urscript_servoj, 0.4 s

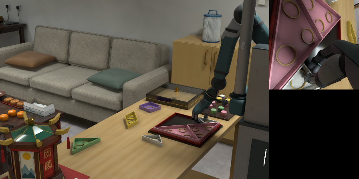R joints -99 33 138 -18 -43, 12 377 33, 41 3 -91, -67 69 -28, 14, tips 15 32 125, 21 62 125, 4 61 126. Torso joints 618. Base. Camera -1696 -301 834, 79 51 -33, 55 -84 1
servoj([-1.7300, 0.5807, 2.4135, -0.3171, -0.7570])
rq_move(218)
set_thumb([0.015, 0.032, 0.125])
set_index([0.021, 0.062, 0.125])
set_middle([0.004, 0.061, 0.126])
set_torso([0.618])
set_base([0.000, 0.000, 0.0000])

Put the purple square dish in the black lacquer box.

servoj([-1.6954, 0.4764, 2.2788, -0.0910, -0.6277])
rq_move(220)
set_thumb([0.016, 0.033, 0.125])
set_index([0.021, 0.061, 0.125])
set_middle([0.004, 0.062, 0.126])
set_base([0.000, 0.000, 0.0004])
